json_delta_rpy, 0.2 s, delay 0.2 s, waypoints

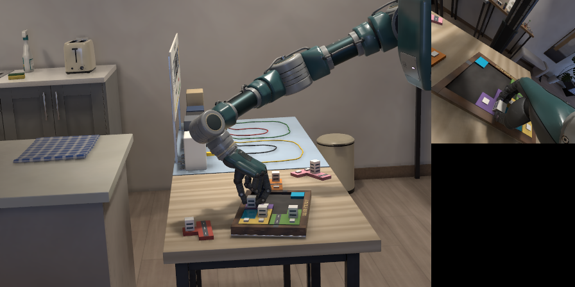R 507 28 49, -1 -3 -100, -98 20 0, 19, tips 15 27 125, 24 60 126, 6 60 126, -10 43 56, -22 42 50. Base. Camera 599 1691 604, 0 -97 -24, -100 2 -5

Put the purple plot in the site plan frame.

{"arm": {"position": {"x": 0.3, "y": 0.0, "z": 0.1}, "grip": 0.22, "thumb": {"thumb_x": 0.2, "thumb_y": -0.2, "thumb_z": -0.3}, "index": {"index_x": 0.0, "index_y": 2.0, "index_z": 0.0}, "middle": {"middle_x": 0.0, "middle_y": 2.0, "middle_z": 0.0}, "ring": {"ring_x": -0.4, "ring_y": -1.5, "ring_z": 0.4}, "little": {"little_x": 0.4, "little_y": 0.0, "little_z": 0.0}}}
